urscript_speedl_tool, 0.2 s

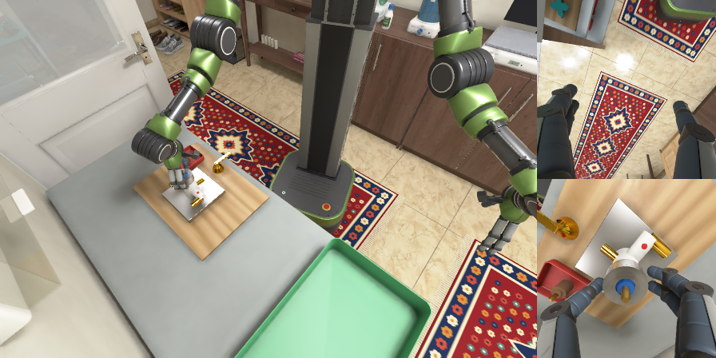R -326 701 541, 1 100 -1, 2 -1 -100, 57, tips 0 -38 145, 12 36 146, -12 36 146. L 567 688 329, 0 100 0, 41 0 91, 126, tips 0 75 145, 12 -74 147, -12 -74 147. Base. Camera 828, -4 80 60, 100 5 0

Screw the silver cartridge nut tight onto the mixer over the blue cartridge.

speedl(in_tool([-0.005, -0.003, -0.001, -0.01, -0.02, -2.11]), a=5) # right
rq_move(140) # right
set_thumb([0.000, 0.000, 0.000]) # right
set_index([0.000, 0.000, 0.000]) # right
set_middle([0.000, 0.000, 0.000]) # right
speedl(in_tool([0.000, 0.000, 0.000, 0.00, 0.00, 0.00]), a=5) # left
rq_move(0) # left
set_thumb([0.000, 0.000, 0.000]) # left
set_index([0.000, 0.000, 0.000]) # left
set_middle([0.000, 0.000, 0.000]) # left
set_base([0.000, 0.000, 0.00])
